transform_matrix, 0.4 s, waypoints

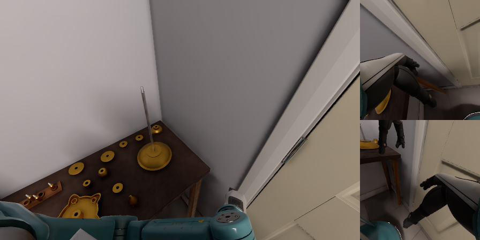R 225 -197 13, 0 52 -86, 100 0 0, 96, tips 15 -12 123, 21 106 124, 4 106 125. L 344 -42 94, 0 0 -100, -100 0 0, 90, tips 15 12 123, 19 -105 124, 4 -81 121. Base. Head 24 42. Camera 155 34 601, 68 30 -67, 41 -91 0
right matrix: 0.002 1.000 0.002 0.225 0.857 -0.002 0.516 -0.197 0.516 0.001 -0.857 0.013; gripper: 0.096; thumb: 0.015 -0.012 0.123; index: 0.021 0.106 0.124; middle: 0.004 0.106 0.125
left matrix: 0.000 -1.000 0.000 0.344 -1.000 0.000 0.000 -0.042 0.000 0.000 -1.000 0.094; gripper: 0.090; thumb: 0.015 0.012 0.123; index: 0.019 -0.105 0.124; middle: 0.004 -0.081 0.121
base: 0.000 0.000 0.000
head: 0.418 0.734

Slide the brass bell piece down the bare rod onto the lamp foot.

right matrix: 0.002 1.000 0.002 0.225 0.857 -0.002 0.516 -0.197 0.516 0.000 -0.857 0.013
left gripper: 0.072; index: 0.016 -0.106 0.124; middle: 0.006 -0.044 0.074
